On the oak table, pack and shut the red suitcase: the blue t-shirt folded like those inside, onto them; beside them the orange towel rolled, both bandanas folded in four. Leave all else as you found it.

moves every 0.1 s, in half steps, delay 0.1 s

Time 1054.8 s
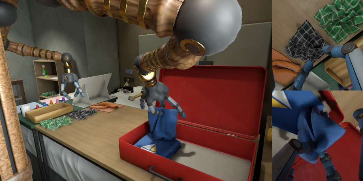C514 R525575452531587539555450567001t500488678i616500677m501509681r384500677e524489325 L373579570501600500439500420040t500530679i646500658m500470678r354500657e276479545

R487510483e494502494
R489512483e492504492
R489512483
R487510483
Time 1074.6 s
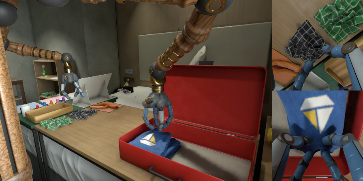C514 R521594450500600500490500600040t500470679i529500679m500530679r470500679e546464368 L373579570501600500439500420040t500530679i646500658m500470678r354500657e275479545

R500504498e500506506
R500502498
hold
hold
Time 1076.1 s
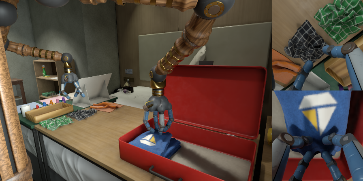C514 R521598450500600500490500599040t500470679i529500679m500530679r470500679e546467369 L373579570501600500439500420040t500530679i646500658m500470678r354500657e275479545

R498510498
R500510498
R500510498
R500510498
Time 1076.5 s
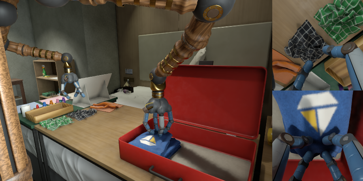C514 R521601450500600500490500599040t500470679i529500679m500530679r470500679e546469369 L373579570501600500439500420040t500530679i646500658m500470678r354500657e275479545

R500510498
R498510498
R498508498
R498506498
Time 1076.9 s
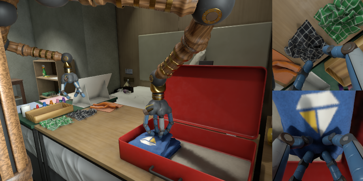C514 R521603450500600500490500599040t500470679i529500679m500530679r470500679e545471370 L373579570501600500439500420040t500530679i646500658m500470678r354500657e275479545

hold
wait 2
Rt500493500i508500500m500506500r494500500
Rt500486500i515500500m500512500r488500500
Rt500479500i523500500m500516500r484500500
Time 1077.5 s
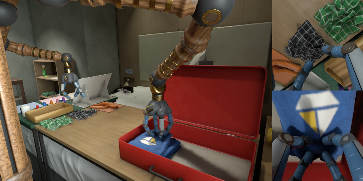C514 R521603450500600500490500599046t500467678i532500678m500533679r467500679e545471370 L373579570501600500439500420040t500530679i646500658m500470678r354500657e275479545

Rt500475499i527500500m500518500r482500500
Rt500473498i529500498m500518500r482500500
R500500498t500473498i529500498m500518500r482500500
Rt500474498i528500497m500518500r482500500
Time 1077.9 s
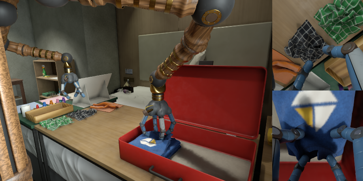C514 R521603450500600500490500599099t500436677i563500677m500554679r446500679e545471370 L373579570501600500439500420040t500530679i646500658m500470678r354500657e275479545

Rt500482499i527500497m500518500r482500500
Rt500490501i522500498m500518500r482500500
Rt500494502i508500501m500514500r486500500
Rt500497502i493500504
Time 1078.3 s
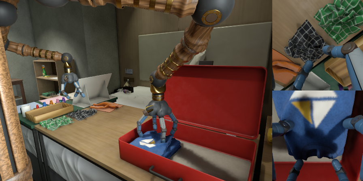C514 R521604450500600500490500599143t500414677i594500675m500576679r424500679e545471370 L373579570501600500439500420040t500530679i646500658m500470678r354500657e275479545

Rt500499502i488500504
Rt500502502i490500503
Rt500503501i495500501m500501500
Rm500499500r502500500
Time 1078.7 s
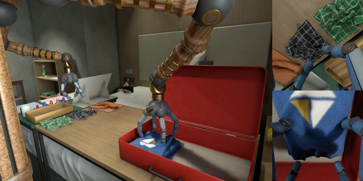C514 R521604450500600500490500599149t500414679i584500679m500582679r418500679e545471370 L373579570501600500439500420040t500530679i646500658m500470678r354500657e275479545

R500500498t500506500i494500500m500493500r507500500
Rt500510500i488500500m500488500r513500500
R498500498t500511500i487500500m500487500r513500500
R498500498i492500500m500492500r508500500
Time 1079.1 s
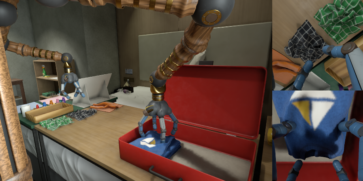C514 R521604450500600500490500599128t500423679i574500679m500571679r430500679e545471370 L373579570501600500439500420040t500530679i646500658m500470678r354500657e275479545

hold
R500500498t500503500i498500500
Rt500504500i497500500m500498500r502500500
hold
R500500498
Rt500502500i498500500m500498500
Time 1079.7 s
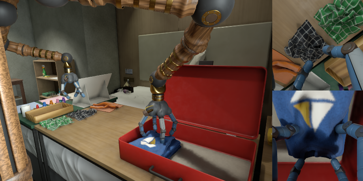C514 R521604450500600500490500599115t500431679i569500679m500565679r434500679e545471370 L373579570501600500439500420040t500530679i646500658m500470678r354500657e275479545

Rr501500500
R498500498
Ri498500500r501500500
hold
R500500500t500501500
hold
R500500498r501500500
hold
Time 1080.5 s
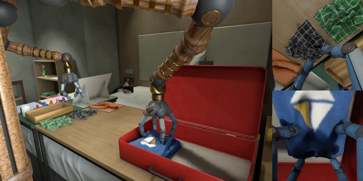C514 R521604450500600500490500599114t500431679i568500679m500565679r435500679e545472370 L373579570501600500439500420040t500530679i646500658m500470678r354500657e275479545

hold
R500500498
R500502498
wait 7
R498502498
hold
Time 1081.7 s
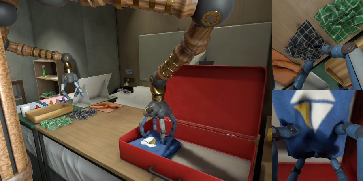C514 R521605450500600500490500599114t500431679i568500679m500565679r435500679e545472370 L373579570501600500439500420040t500530679i646500658m500470678r354500657e275479545

hold
hold
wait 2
R500490498t500501500
R500478498m500501500r499500500
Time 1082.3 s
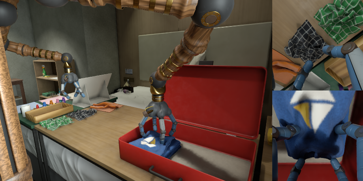C514 R521604450500600500489500599114t500431679i568500679m500565679r435500679e545472370 L373579570501600500439500420040t500530679i646500658m500470678r354500657e275479545

R500464498m500502500r498500500e506470502
R498452498r497500500e506464502
R500440500r498500500
R500434500
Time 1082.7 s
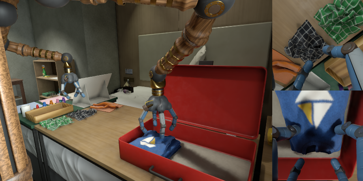C514 R521594451500600500490500599115t500432679i567500679m500567679r433500679e546464368 L373579570501600500439500420040t500530679i646500658m500470678r354500657e275479545

R500432498
R498434500
R496434504e504452504 Le504502502
R496434506e504450506
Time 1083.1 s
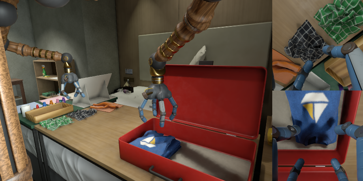C514 R521579451500600500490500599115t500432679i567500679m500567679r433500679e547453366 L373579569501600500439500420040t500530679i646500658m500470678r354500657e275479545

R494434510e502454508 Le502500502
R492436510
R492442510
R492450510
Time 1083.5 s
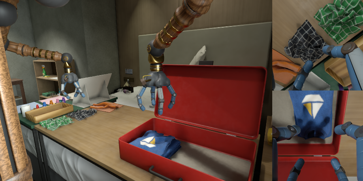C514 R519565454500600500490500599115t500432679i567500679m500567679r433500679e547444366 L373579570501600500439500420040t500530679i646500658m500470678r354500657e275479545

R494462508
R496474504
R498486502
hold
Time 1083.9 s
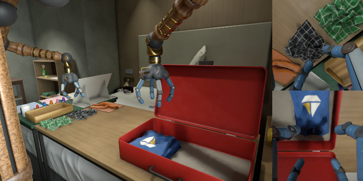C514 R518559455500600500490500599115t500432679i567500679m500567679r433500679e547440367 L373579570501600500439500420040t500530679i646500658m500470678r354500657e275479545

hold
hold
L508498504500498502500t500506500m500494500
L518498511500496502500t500512500m500488500
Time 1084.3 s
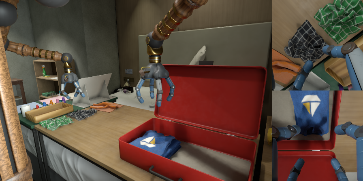C514 R519559455500600500490500599115t500432679i567500679m500567679r433500679e547440367 L374579570500600500440500420043t500532679i646500658m500469678r354500657e276479546

L529498517500494500500t500516500m500484500
L537500526502492500500t500517500m500482501
L545500532502490500500t500513500m500485501
L550500534500488500500
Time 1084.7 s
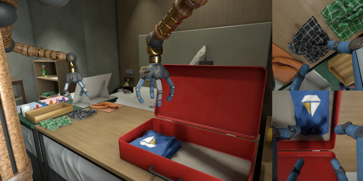C514 R519559455500600500490500599115t500432679i567500679m500567679r433500679e547440367 L382579576500600500445500417083t500552679i646500658m500449679r354500657e284482551

L552502536500488500500e557512531
L550502538502488500500e557508531
L550502538502488500500e557510527
L550504536502488500500e557510525
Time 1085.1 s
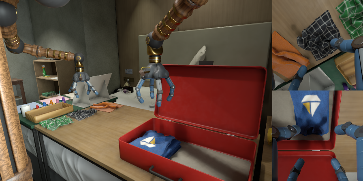C514 R519559455500600500490500599115t500432679i567500679m500567679r433500679e547440367 L393580585499600500453499412090t500555679i646500658m500445679r354500657e296484557

L550506538502488500500
L550506538502486498500
L548506538502486498500
L548508538502486500500e563508519
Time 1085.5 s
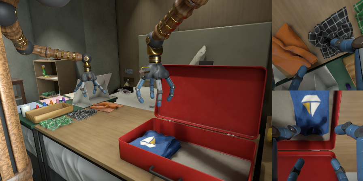C514 R519559455500600500490500599115t500432679i567500679m500567679r433500679e547440367 L404582594499600500462499407090t500555679i646500658m500445679r354500657e308487561

L548508538502486500500e567506519
L548510538502488500500e565508515
L544514542502488498500e564512511
L540518544502490498500e564512509
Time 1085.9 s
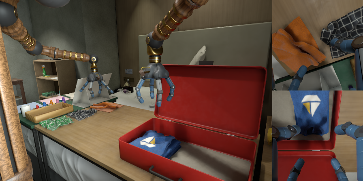C514 R519559455500600500490500599115t500432679i567500679m500567679r433500679e547440367 L415585603499600499472499404090t500555679i646500658m500445679r354500657e322488565

L536524544502490498500e564512507
L534528544502492498500
L528534541502492500500
R498500498 L524540539502490500500
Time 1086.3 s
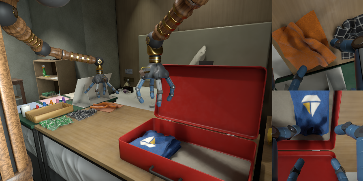C514 R519559455500600500490500599115t500432679i567500679m500567679r433500679e547440367 L423592613499600499479498402090t500555679i646500658m500445679r354500657e335491565

L517548529504492498500
L509558516504494498500
L502562506502496500500e539528488
L498562500502498500500e535526488
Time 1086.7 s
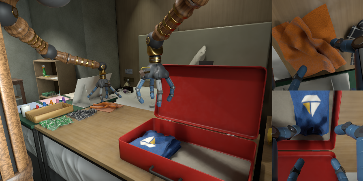C514 R519559455500600500490500599115t500432679i567500679m500567679r433500679e547440367 L426604618499600499484499401090t500555679i646500658m500445679r354500657e345497563

L498558498e529528485
L498550498e529526485
L498536498e525520487
L498522500e520512491
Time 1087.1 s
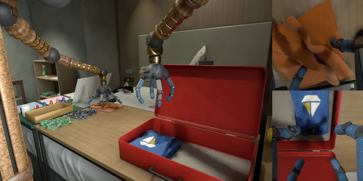C514 R519559455500600500490500599115t500432679i567500679m500567679r433500679e547440367 L426615618499600499484499401090t500555679i646500658m500445679r354500657e349502561

L498512498
hold
hold
hold
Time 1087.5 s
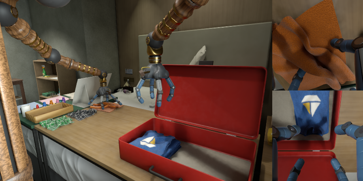C514 R519559455500600500490500599115t500432679i567500679m500567679r433500679e547440367 L426617618499600500484500401090t500555679i646500658m500445679r354500657e350503560

hold
hold
L498496500
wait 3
Lt500495500m500506500
hold
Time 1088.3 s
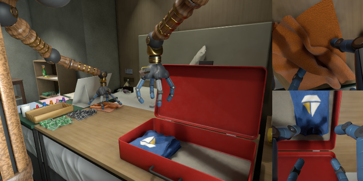C514 R519559455500600500490500599115t500432679i567500679m500567679r433500679e547440367 L426617618499600500484500401088t500554679i646500658m500446679r354500657e350503560

Lt500495500m500506500
Lt500495500m500506500
Lt500495500m500506500
Lt500495500m500506500
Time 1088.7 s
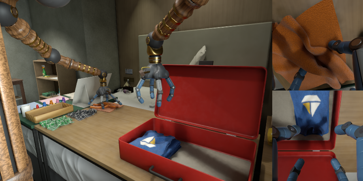C514 R519559455500600500490500599115t500432679i567500679m500567679r433500679e547440367 L426617618499600500484500401073t500546679i646500658m500454679r354500657e350503560

Lt500495500m500506500
Lt500495500m500506500
Lt500495500m500506500
Lt500495500m500506500
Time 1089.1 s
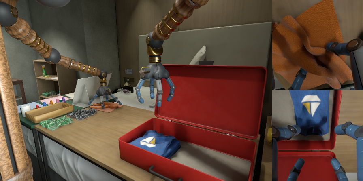C514 R519559455500600500490500599115t500432679i567500679m500567679r433500679e547440367 L426617618499600500484500401059t500540679i646500658m500461679r354500657e350503560

Lt500495500m500506499
Lt500495500m500506499
Lt500495500m500506500
Lt500495500
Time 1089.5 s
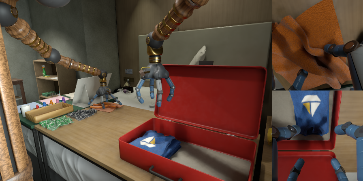C514 R519559455500600500490500599115t500432679i567500679m500567679r433500679e547440367 L426617618499600500484500401045t500533679i646500658m500469679r354500657e350503560

Lt500495500m500505500
Lt500495500m500506500
Lt500495500
Lt500495500m500506500
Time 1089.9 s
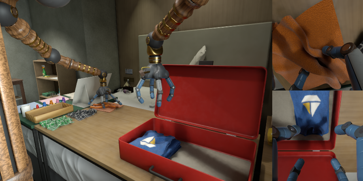C514 R519559455500600500490500599115t500432679i567500679m500567679r433500679e547440367 L426617618499600500484500401033t500527679i646500658m500475679r354500657e350503560

Lt500495500m500506500
Lt500495500m500506500
Lt500495500m500506499
Lt500495500m500507499
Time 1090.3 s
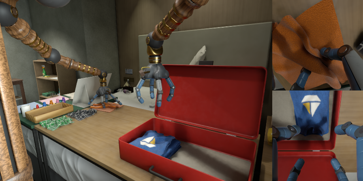C514 R519559455500600500490500599115t500432679i567500679m500567679r433500679e547440367 L426617618499600500484500401020t500521679i646500658m500481679r354500657e350503560

Lt500495500
Lt500494500m500506500
Lt500494499m500507499
Lt500493499m500508499
